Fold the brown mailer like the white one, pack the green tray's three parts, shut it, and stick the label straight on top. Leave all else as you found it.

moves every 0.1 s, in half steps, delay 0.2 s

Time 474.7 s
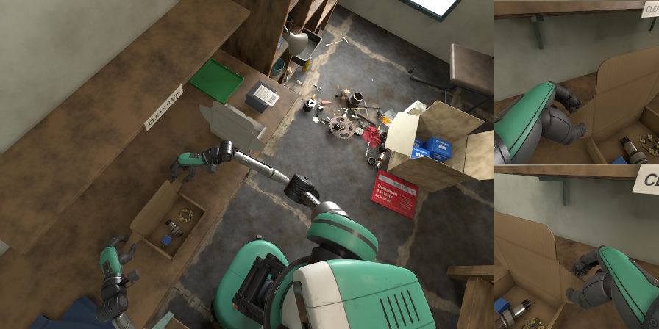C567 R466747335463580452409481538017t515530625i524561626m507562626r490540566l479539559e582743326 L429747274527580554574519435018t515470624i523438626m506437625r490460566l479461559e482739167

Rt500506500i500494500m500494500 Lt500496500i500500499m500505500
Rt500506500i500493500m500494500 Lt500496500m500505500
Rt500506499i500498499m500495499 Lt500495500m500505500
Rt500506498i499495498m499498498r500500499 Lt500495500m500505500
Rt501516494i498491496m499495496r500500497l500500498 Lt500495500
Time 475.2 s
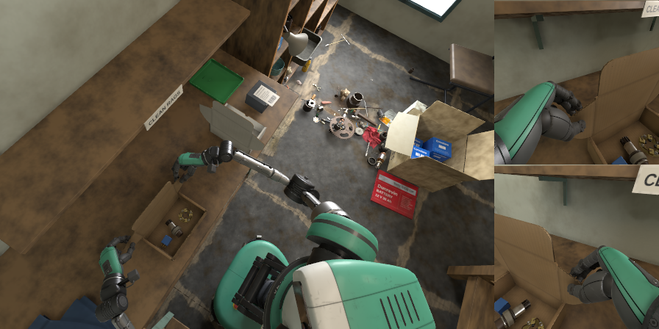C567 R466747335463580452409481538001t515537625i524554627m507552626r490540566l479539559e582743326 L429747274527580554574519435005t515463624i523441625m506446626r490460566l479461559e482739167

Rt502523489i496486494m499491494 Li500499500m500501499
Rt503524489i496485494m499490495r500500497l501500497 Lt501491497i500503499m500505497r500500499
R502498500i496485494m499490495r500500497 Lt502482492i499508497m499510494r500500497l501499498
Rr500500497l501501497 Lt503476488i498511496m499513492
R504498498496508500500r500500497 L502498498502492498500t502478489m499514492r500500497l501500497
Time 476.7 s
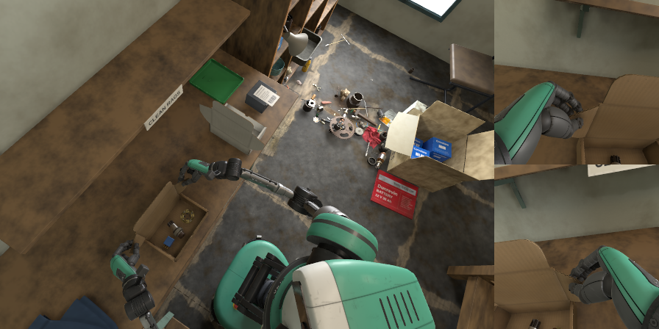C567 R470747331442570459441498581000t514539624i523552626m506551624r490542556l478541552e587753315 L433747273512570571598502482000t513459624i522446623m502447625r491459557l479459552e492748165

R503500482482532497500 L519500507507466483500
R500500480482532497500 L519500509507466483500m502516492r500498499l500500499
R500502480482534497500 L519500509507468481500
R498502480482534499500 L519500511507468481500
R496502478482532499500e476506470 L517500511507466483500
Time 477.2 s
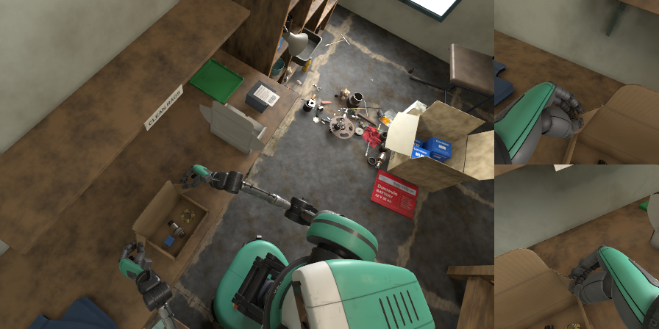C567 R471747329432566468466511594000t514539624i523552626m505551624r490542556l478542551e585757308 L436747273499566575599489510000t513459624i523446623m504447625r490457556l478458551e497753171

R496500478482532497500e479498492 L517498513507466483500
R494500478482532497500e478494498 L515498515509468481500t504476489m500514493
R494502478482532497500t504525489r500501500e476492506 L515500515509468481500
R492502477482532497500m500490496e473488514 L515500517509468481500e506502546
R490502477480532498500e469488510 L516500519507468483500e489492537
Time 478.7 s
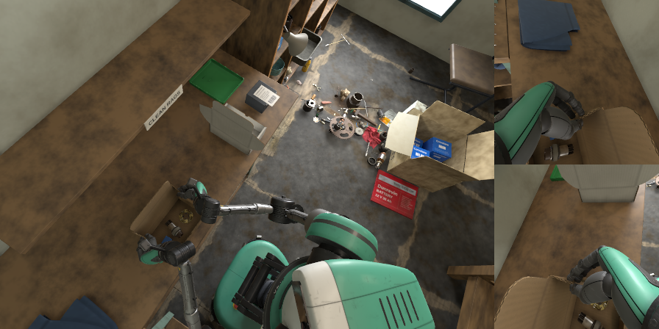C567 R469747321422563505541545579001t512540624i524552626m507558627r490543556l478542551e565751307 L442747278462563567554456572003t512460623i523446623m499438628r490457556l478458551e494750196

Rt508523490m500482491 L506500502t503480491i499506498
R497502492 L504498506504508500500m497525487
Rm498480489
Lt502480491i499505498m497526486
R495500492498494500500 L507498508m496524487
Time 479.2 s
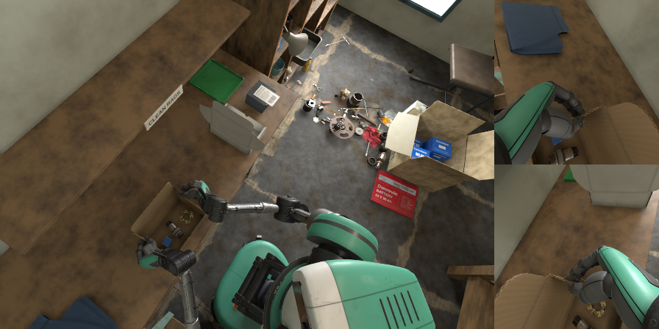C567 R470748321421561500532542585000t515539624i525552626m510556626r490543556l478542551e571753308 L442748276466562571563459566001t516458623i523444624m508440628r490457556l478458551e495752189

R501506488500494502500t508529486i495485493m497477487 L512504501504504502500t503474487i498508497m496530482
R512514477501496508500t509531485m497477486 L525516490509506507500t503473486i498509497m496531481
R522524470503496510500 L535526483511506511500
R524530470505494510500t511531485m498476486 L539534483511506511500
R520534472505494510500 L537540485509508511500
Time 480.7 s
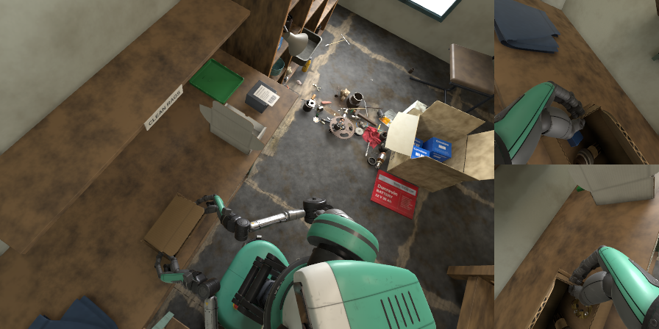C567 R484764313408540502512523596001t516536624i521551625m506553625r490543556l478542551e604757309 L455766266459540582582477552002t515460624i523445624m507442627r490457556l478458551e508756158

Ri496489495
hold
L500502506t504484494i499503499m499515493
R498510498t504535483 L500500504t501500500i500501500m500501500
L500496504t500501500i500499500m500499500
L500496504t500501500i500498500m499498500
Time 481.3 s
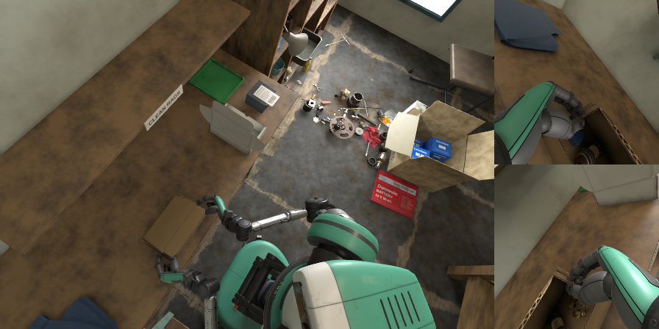C567 R484765313409540502512523597001t519536625i525551625m507553625r490543556l478542551e604757309 L455766266460540582582477552003t515461624i523445624m508442627r490457556l478458551e508756158

L498496502t500501500i500497500m499497500
L498494502t500501500i500497500m500497500
L502494500t501509500i500490501m500491499r500502504l500501503
Rt503534483 L510494495t502516499i501481501m500488498r500501503
L521496488t502523498i500476500m499485498r500502507l501502506
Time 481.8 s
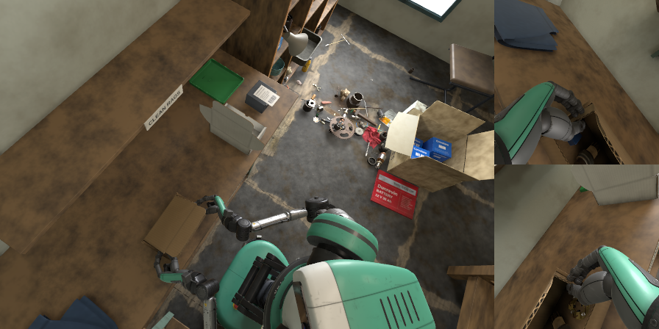C567 R484766313409540501512523597000t518537624i524550625m507553625r490543556l478542551e604757309 L455764267462541583583476550014t514467625i524439624m507436627r490457557l478459551e508755158

L533496481t501525497i500481500m499485499r500500504l501501504
L542496475t500518500i500484500m500484500r500500504
L547496466t499514501i500486501m500484501r500500502l500500502e515490465
L535494461494506496500t500511502i499488501m500483500r500500502e500476454
L509492461487518489500t500513500i499489500m500483500l500500502e476456446
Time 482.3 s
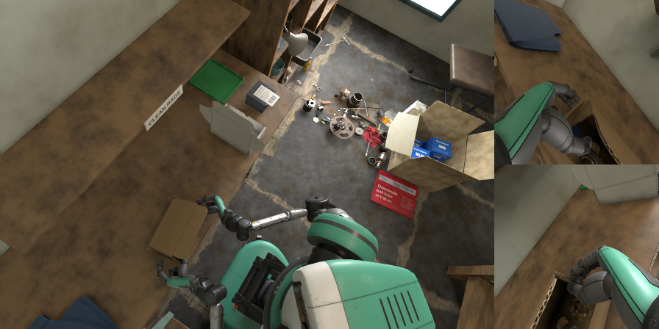C567 R484766313408540500510524597000t517538624i525550625m507553625r490543556l478542551e605757309 L464763261462541583583476550074t515498624i524408625m506411625r490459563l478461557e512754151

L487488461481526485500t500510499i500493499r500501501
L479488460479528484500i500495499r500501501l501500501
L475486460479528484500r500501501
L475486460479528486500
L473488464477528486500
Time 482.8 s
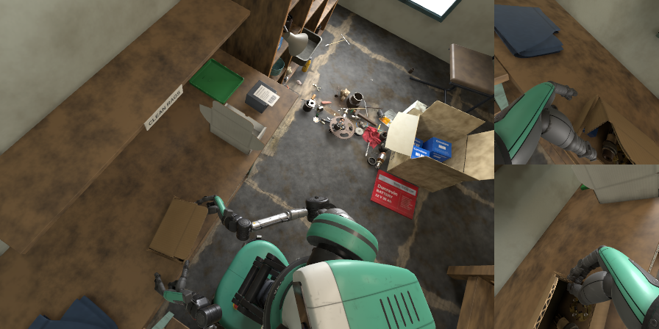C567 R484766313409540500510524597000t517538624i524550625m507553625r490543556l478542551e605757309 L463761250486557581589472536096t515511623i523395625m506395626r490460565l479461559e502738137

L470488472477528484500
Rt503533484i496490495 L467488485481530483500
L465488495485532487500
L464488503487532489500
L461488511489534489500
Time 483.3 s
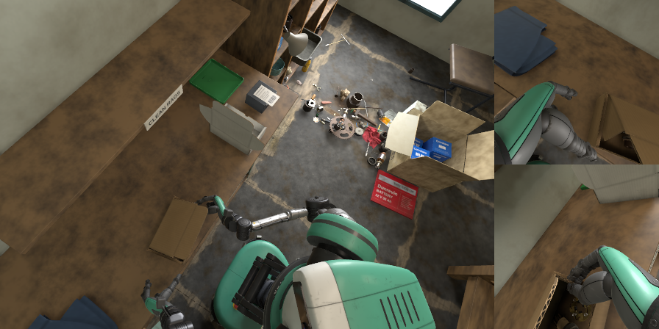C567 R484766313409540500510524597000t517538624i524551625m507553625r490543556l478542551e605757309 L457758243512570570592465519096t515512623i523396625m506395626r490460566l479461559e494723131

L460490521489534489500
L458490525489534489500
L462492529489536489500
L466492531489536491500
Rt502532484 L469496541489534491500
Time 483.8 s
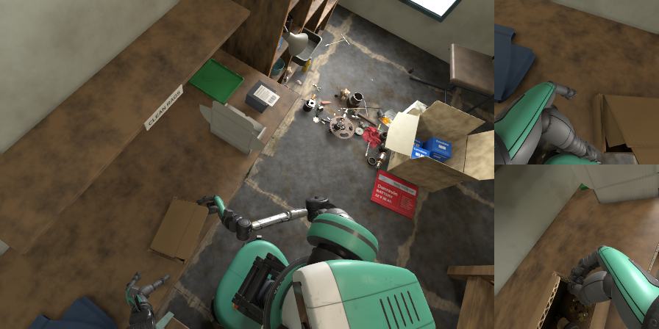C567 R484766313409541500510524597000t517538624i523551625m507553625r490543556l478542551e605757309 L448755247540573555590456494096t515512623i523396625m506395626r490460566l479461559e486724140

L470498557487532489500
L478502574485532489500
L485508587485532489500
L491512595483532489500
L494512597483530489500
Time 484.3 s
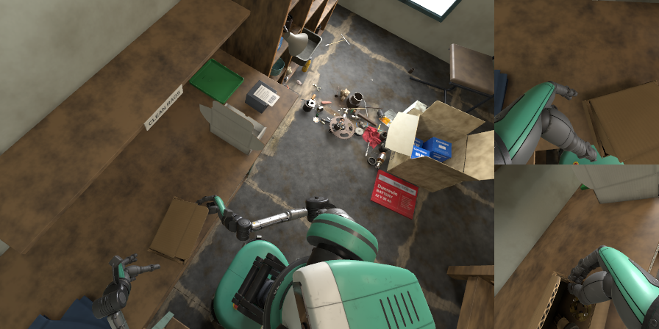C567 R484766313409541500510524597000t516538624i523551625m506553625r490543556l478542551e605757309 L442754261562572530578444472096t515512623i523396625m506395626r490460566l479461559e475728164

L501514594485528491500
L511516589489522493500
L523518584492514497500
L534522580
L533518560
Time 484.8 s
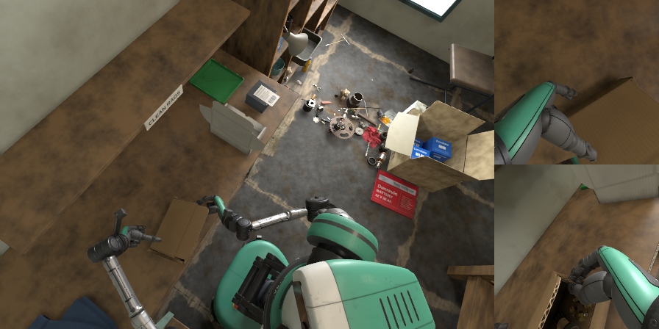C567 R484766313409541500510524597000t516538624i523551625m506553625r490543556l478542551e605757309 L444757285574567503563433461096t515512623i523396625m506395626r490460566l479461559e471720201

L516510529
Rt502532484i498490496m498480487
L498500498
hold
hold
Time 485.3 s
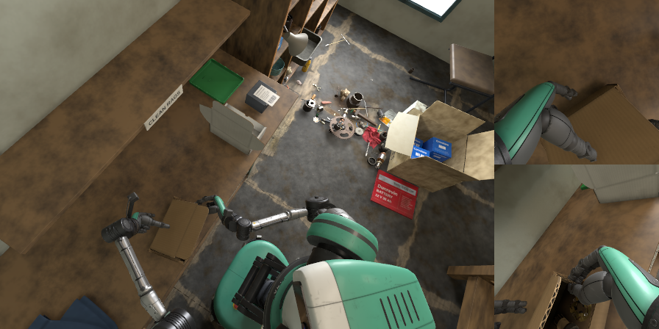C567 R484766313409541500510524597000t516538624i524551625m506553625r490543556l478542551e605757309 L449760295573568502563433461096t515512623i523396625m506395626r490460566l479461559e475718213

R500502500t500517494i499495498m499489494 L513510489502488500500
Rt500501500i500501500m500499500 L526518476502476502500
R500500498t500499500m500501500 L532522467502470502500e496550420
R498498498t500499500i500502500m500502500 L530520470502472502500
R498496500t500499500i500502500m500502500 L519514480502484500500
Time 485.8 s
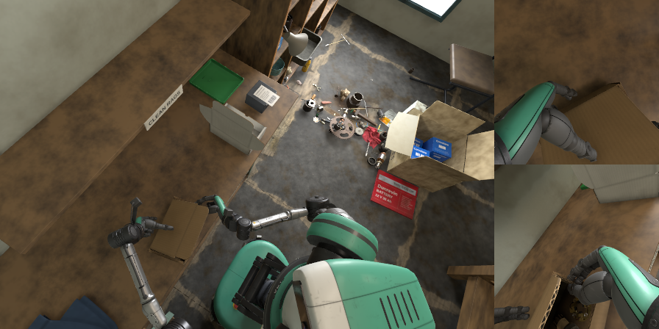C567 R484766313409541499510524597001t516537625i524552625m506554625r490543556l478542551e605757309 L452763292572569511568434468096t515512623i523396625m506395626r490460566l479461559e475723206

Rt500498500i500503500m500503500 L508504493
R500496502t500492500i501511500m500509500r500498503l501498502
R500496500t500487500i500516500m500516499r500497504l501497503
R500494500t499483500i500518500m500518499r500497504l500498505
Rt499482500i499518500m500517500r500499505 Lt499499500
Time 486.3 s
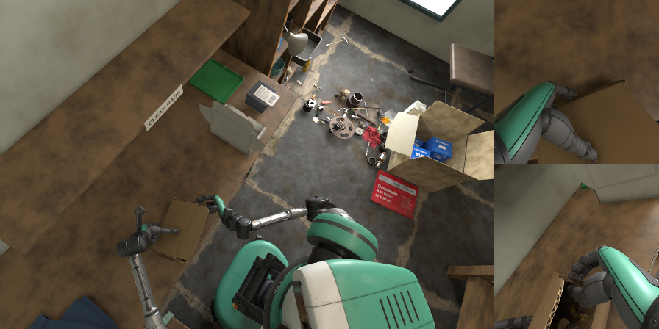C567 R484765313409541499510525596014t516531624i525560625m506562625r490542558l479540552e605757310 L455765289570569519571435475096t515512623i523396625m506395626r490460566l479461559e475729196

R500496500t500482500i499517501m500516501r500500504l500500502
R502496500t500482500i499517500m500516501r500501503l501500502
R510494497t500482500i500517500m500516500r500500502
R518494495t500483499i500515500m500517500r500500502l501500502
R525496490t500488499i500513499m500513500r500500502
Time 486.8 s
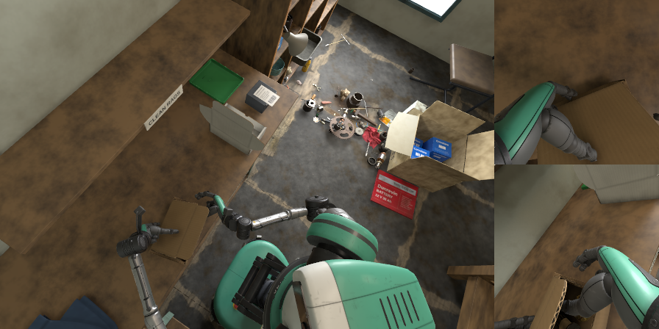C567 R484764313409541499510525596071t515504625i523589626m506589626r490540564l478539557e604757310 L455765289570569519571434474096t515512623i523396625m506395626r490460566l479461559e475729196

R533494487l500500502
R545496482i500503499e539488507 Lt499498500
R553496484500498498500
R548496496501492492500
R533496511501484486500
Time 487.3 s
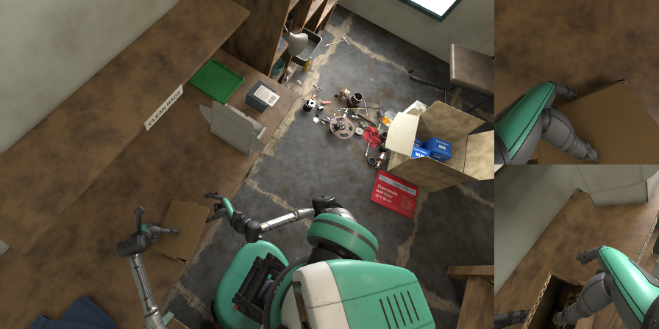C567 R493763309409541498509524597096t515489623i524604625m506605626r490540566l479539560e611755310 L455765289570569519571434474096t515512623i523396625m506395626r490460566l479461559e475729196

R520496525502476480500 Lt499497500
R514494529502474476500 Lt499496501
R510492531502474476500
R510494531502472476500 Lt499496501
R510494531502472478500e508432556
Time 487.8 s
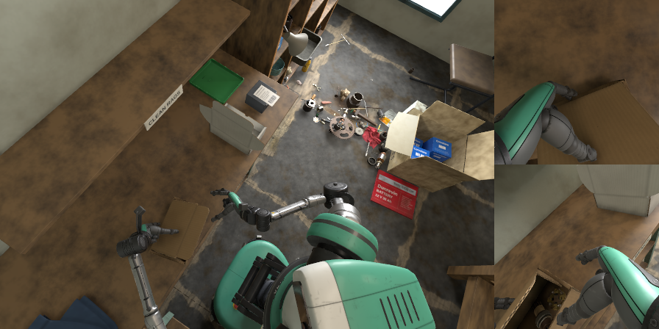C567 R500762313418556484496523597096t515489623i524604625m506605626r490540566l478539560e620745321 L455765289570569518571434474096t515511622i523396625m506395626r490460566l479461559e475728196

R510494531502474478500
R510494531502474476500
R508494529502474478500
R505496518501484486500
hold
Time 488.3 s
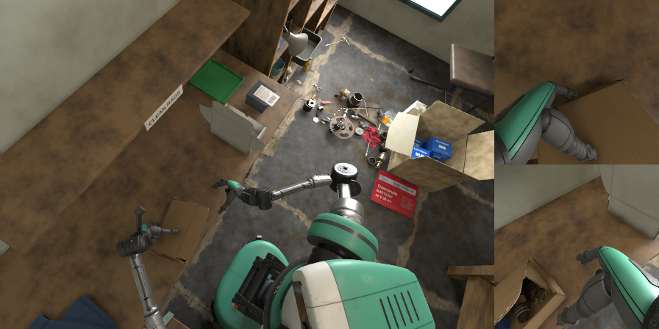C567 R504762322440573466476524594096t515489623i524604625m506605626r490540566l478539560e622726335 L455765289570569518571434474096t515510623i523396625m506395626r490460566l479461559e475729196

R502500500
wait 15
Lt498497501
hold
hold
Lt498497500
hold
hold
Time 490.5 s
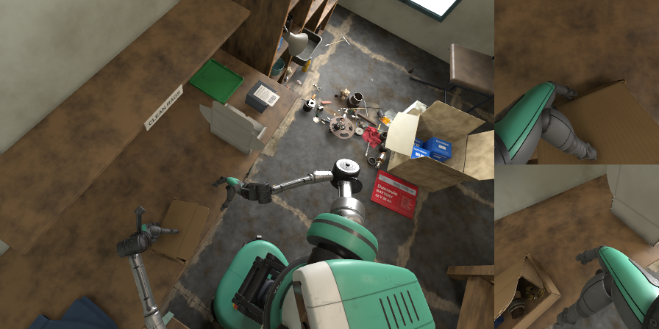C567 R505761322443574465474524593096t515489623i524604625m506605626r490540566l478539560e622725336 L455765289570569518571434475096t515510623i523396625m506395626r490460566l479461559e475729196

hold
hold
hold
Lt499497501
hold
hold
hold
Lt499498500
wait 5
Lt499497501
hold
hold
Lt499498500
hold
hold
Lt500497501
hold
Lt500498501
hold
hold
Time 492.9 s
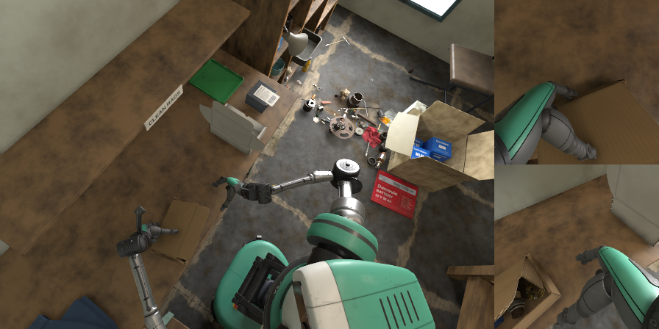C567 R505761322443574465474524593096t515489623i524604625m506605626r490540566l478539560e622725336 L455765289570569518571434474096t515509623i523396625m506395626r490460566l479461559e475729196

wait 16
R500496500508486493500 L508504499503496514500
R502490500513472489500 L518508497508496525500
R502488498515468487500 L524510494510496531500t500498500
R502488496515468487500 L522512494511498533500
R502490496515468487500 L520512496511498533500
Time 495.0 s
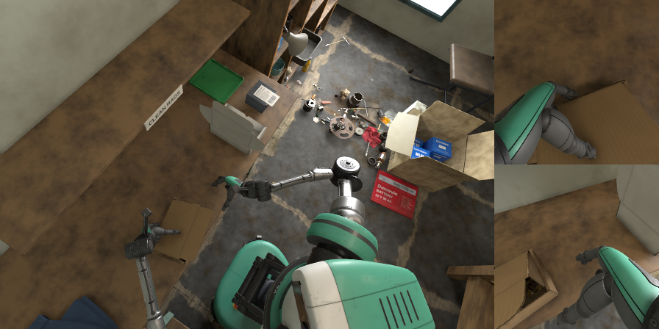C567 R505760322452579463464521591096t515489623i524604625m506605626r490540566l478539560e621723337 L456766289561576522579444474096t515508624i523396625m506395626r490460566l479461559e475730192

R502490496515468489500 L518512497512500531500
R501490492515466489500 L518514497512500531500
R501490486517468487500 L516514497510500531500
R501490468519470488500 L512510497506500520500
R502490450523472490500 L506506500503500508500
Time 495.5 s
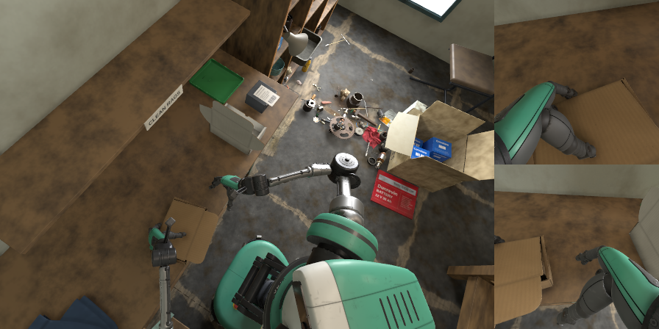C567 R506758321473589463440514579096t515489623i524604625m506605626r490540566l478539560e618720340 L459770288537588531591472471096t516507623i523396625m506394625r490460566l479461559e477735182

R501490438525472490500
R499490434525472490500
R498492430525474490500 Li501499500
R499492434523476492500
R499494458514484495500
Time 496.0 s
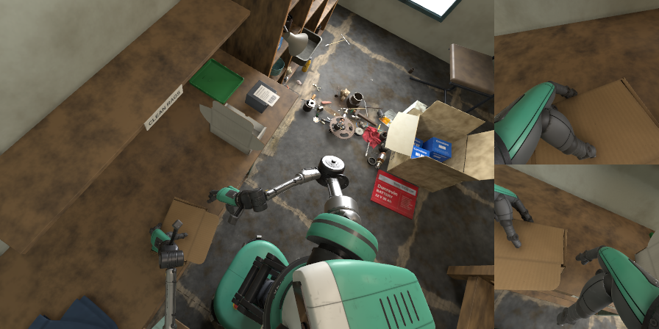C567 R507756307490597479422506563096t515489623i524604625m506605626r490540566l478539560e608726340 L460771288531589533593478470096t516508623i523395625m506394625r490460566l479461559e478736180

hold
hold
Li499500500
R500500500500500500500
hold
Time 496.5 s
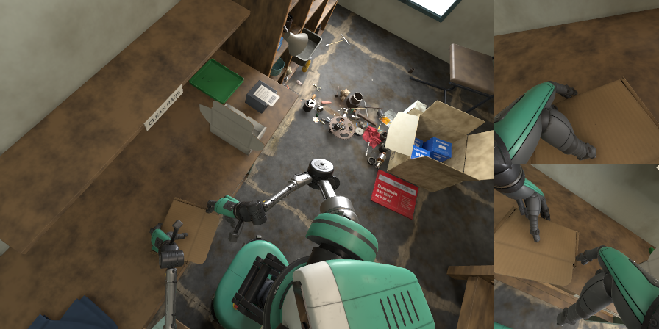C567 R507756300495599486417503556096t515489623i524604625m506605626r490540566l478539560e599731338 L460771288532589533593478470096t516508623i524395624m506394625r490460566l479461559e478736180

hold
hold
hold
hold
hold
Lt498498500
hold
hold
Lt498499500
hold
L500500500
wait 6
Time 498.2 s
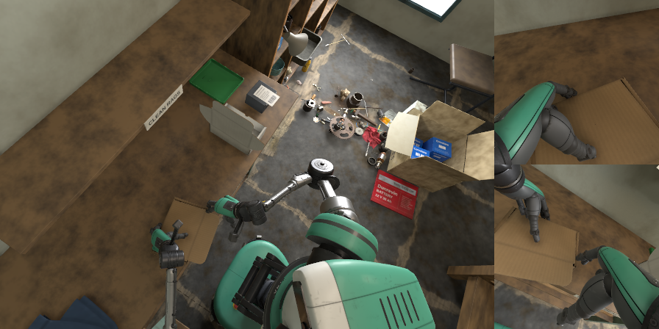C567 R507756300495599487417503556096t515489623i524604625m506605626r490540566l478539560e599731338 L460771288532589533593478470096t515508623i523395624m506394625r490460566l479461559e478736180

hold
hold
hold
hold
hold
hold
hold
Lt498498500
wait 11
R501506458506494500500
R499512416512488499500
R500514396516484499500
R498514398516484499500e423536462
R499520410514486501500
R500528426512490501500
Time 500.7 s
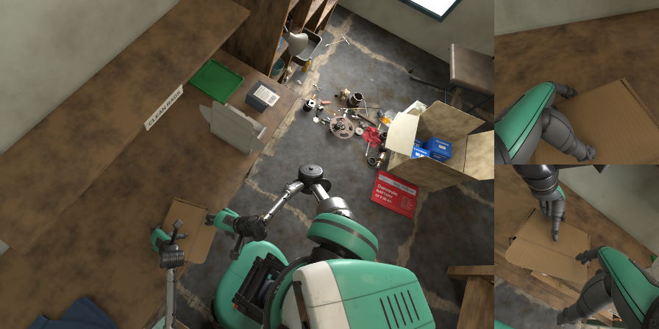C567 R507758287496600493413500550096t515489623i524604625m506605626r490540566l478539560e589737333 L460771288532589533593478470096t515508623i523395624m506394625r490460566l479461559e478736180

R502540450 Lt499499501
R500548470
R501550488
R504546496 Lt499500500
R506546498e518502503 Lt501503500
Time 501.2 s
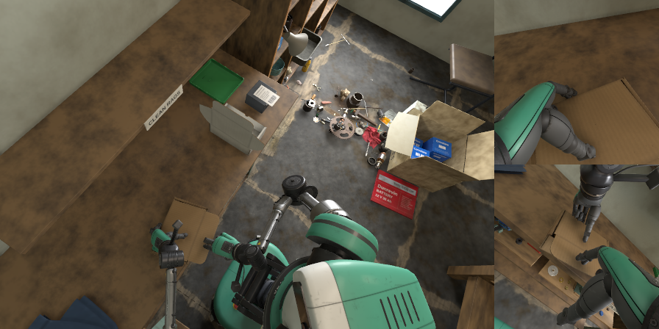C567 R507768269496600502410496543096t515489623i524604625m506605626r490540566l478539560e580745324 L460771288532589533593478470096t515508623i523395624m506394625r490460566l479461559e478736180

R510548495 Lt501504500
R512550497m501498500
R512550497m501497500 L500500500
R508550499
R502544502
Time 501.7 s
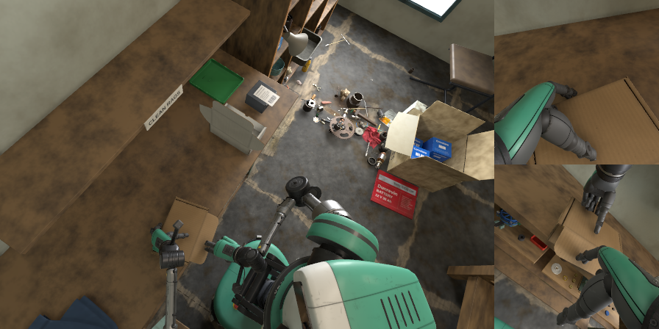C567 R508778269495600502410495543096t515489623i524604625m506607625r490540566l478539560e584746324 L460771288531589533593478470096t515511623i523395624m506394625r490460566l479461559e478736180

R488528505500500500500m500501500 L498496502498500494500
R475510508502500504500m500502501 L496494502495500486500m500501500
R467502511505500508500 L494492502495500482500
R467496511505500512500 L492490503494500480500
R475488508508500519500m500507499e494496504 L492490503492500477500i500502501m499504501
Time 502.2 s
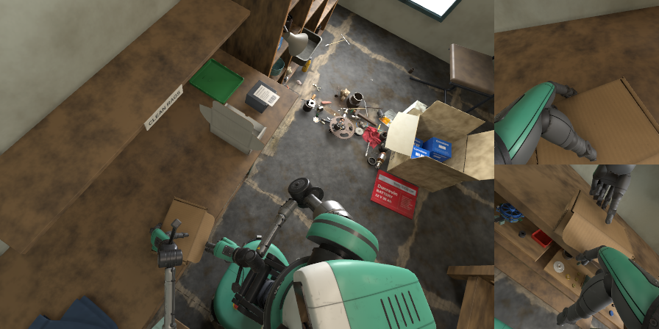C567 R506787269493600503410492543096t515489623i524604625m506601626r490540566l478539560e586747323 L460770288537588531591472471096t515511623i523394624m507392625r490460566l479461559e478735182

R481480508512500527500m500509498e500496506 L492490503492500473500m499506501
R484476505514500529500i500503499m500510498e504498504 L490490503492500473500i500503501m499507501
R488472505512500527500i500502499m500510497e504498502 L490490503490500473500i500503501m499508501
R490468505508500521500m500510498 L492492503490500475500m499508501
R490466505505500514500 L492492503492500477500m499508501
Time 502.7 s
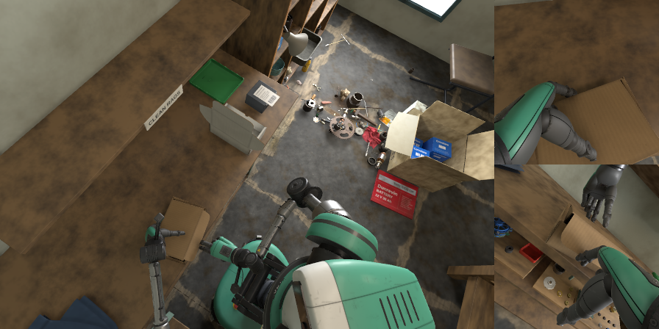C567 R501784271476596512413474541096t515489623i524604625m506602626r490540566l478539560e586747324 L458768288553580526584453473096t515511623i524394624m507391624r490460566l479461559e476733187

R486466505502500504500 L492494503492500479500
R484466505500500498500 L494494502495500482500m499508502
R481468508495500488500 L496496502497500488500i501499500
R477470508490500479500 L500498502498500494500
R475474508488500473500m501504498 Li500498499m500508501
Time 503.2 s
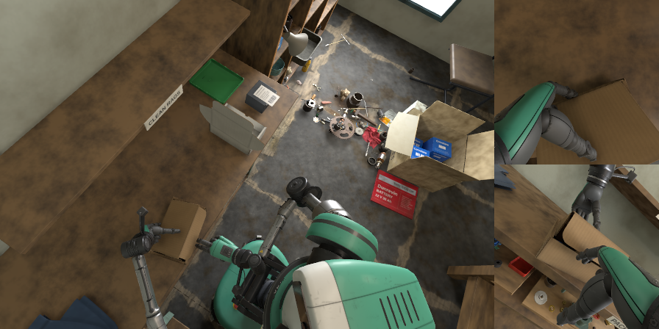C567 R498776272467593515416464540096t515489623i524605624m506607625r490540566l478539560e585746324 L456765289569570521573435477096t515511623i523397625m506393625r490460566l479461559e475730195

R477476508486500471500m501504499e458486499 Lm500508501
R479478508486500471500 L506500500500500502500
R481480508488500475500m501504499 L508500499502500504500i500499500
R488484505493498485500 L506500500502500504500m500508501
Lt499500500
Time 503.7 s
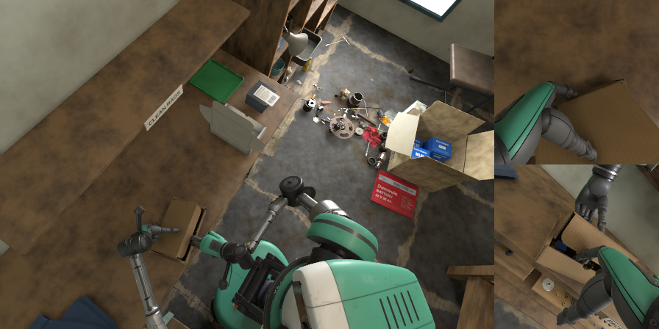C567 R493771273490599505411489543096t515489623i524605624m507607625r490540566l478539560e575744324 L456765289570568520571434478096t515511623i524396624m506394625r490460566l479461559e475729196

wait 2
Rm500504499
Rm500503499
R498496500
Lt498499500m500505500
hold
Rm501504500
Lt498498501m500505501
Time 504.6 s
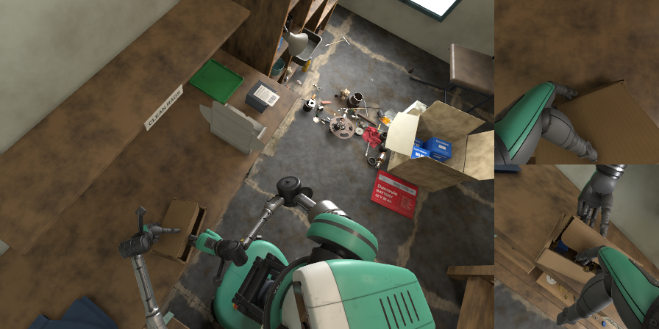C567 R492769274497600502410497543096t515489623i524605624m506606625r490540566l478539560e573743323 L456765289569569521572435477096t516512623i524395625m506396625r490460566l479461559e475730195

Lm500504501
Rm501503499
hold
hold
Rm501503499 L504502500
hold
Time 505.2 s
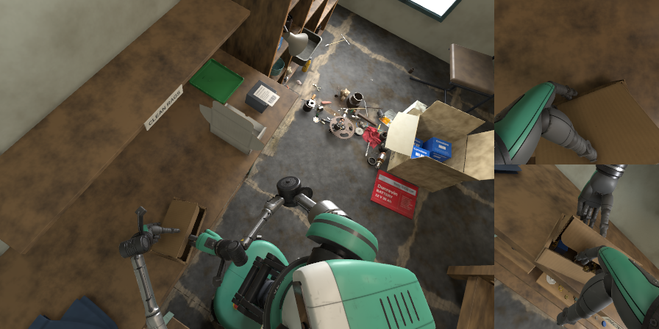C567 R492769274497600502410497543096t515489623i524605624m506605625r490540566l478539560e573743323 L456765289569569521572435477096t515512623i524395625m506395625r490460566l479461559e475730195

Rm501503499 Lm500504501
hold
Rm501503499
Lm500503501
hold
hold
hold
hold
Lm499503500
Rm501504499
hold
Lm500503500
hold
hold
hold
hold
Lt498498501m500503501
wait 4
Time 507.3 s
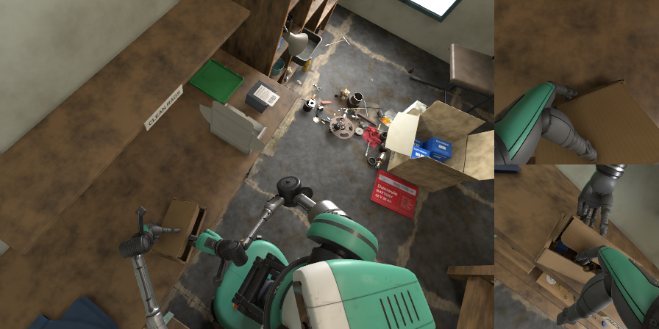C567 R492769274497600502410497543096t515489623i524605624m506605625r490540566l478539560e573743323 L456765289569569521572435477096t515511623i524395625m506395625r490460566l479461559e475730195

hold
Rm501505499
Lt499499500
R496496502 L504502498500500502500
R494498502 L508502497500500506500
R498498500 L512506497503500514500
R502496498 L514508497506500520500e499508468
R508494497 L516510495508500523500
R510496499 L518510495508502525500
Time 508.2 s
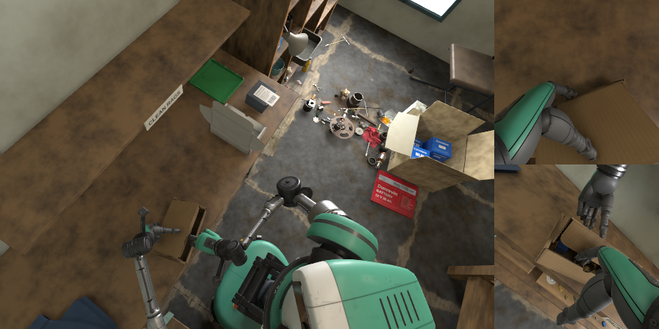C567 R492770274497600502410497543096t515489623i524605624m507606625r490540566l478539560e573743323 L456765289566572522575439477096t515510623i524395625m506394625r490460566l479461559e475730193

R512494499m500504498 L518512497508502525500t498500499
R514492497 L518514497508500525500t497501498m500502500
R518490495 L518514497508500525500t496503498
R527488492 L516514497508502523500t496505498
R533482489m500507498 L514514497508502523500t496506498
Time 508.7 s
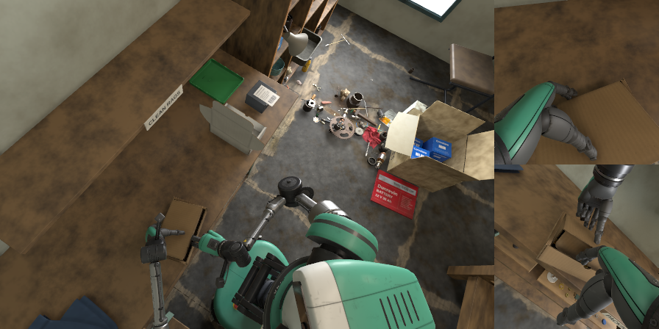C567 R495770273497600502410497543096t515489623i524605624m507603625r490540566l478539560e574744323 L458768288549583528587458473096t516510623i524395625m506395626r490460566l479461559e476733185

R539478489m500502500 L514512497506500524500
R535476489m500497501 L512510497506500522500
R527474492 L512512497508500521500m500500501
R518472495m500497501 L508512497508500521500
R512474497e488492503 L508512497506500520500m500499500
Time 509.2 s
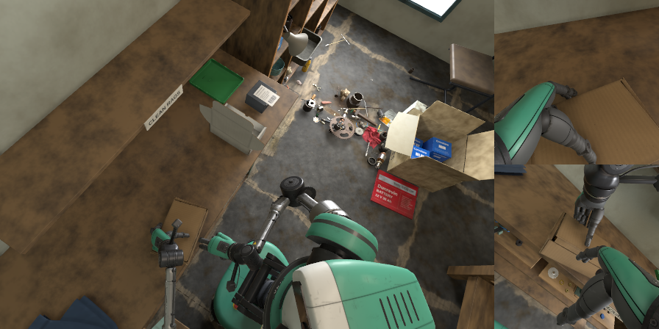C567 R504765270496600502410496543096t515489623i524605624m507609624r490540566l478539560e577744324 L460771288531589533593478471096t514515621i524395625m506396625r490460566l479461559e478736180

R508478497 L508510497505500518500t499500499
R506482500 L508510497505500516500
R504488498 L506510500503500512500
L504506500t499500500
L504506500500502502500
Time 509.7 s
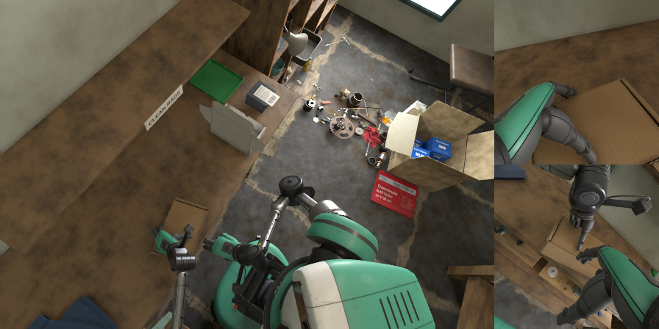C567 R507759269497600502410496543096t515489623i524605624m507606625r490540566l478539560e575743324 L461773288517591538595495470096t514515620i524395624m506395626r490460566l479461559e480738176

hold
hold
hold
hold
hold
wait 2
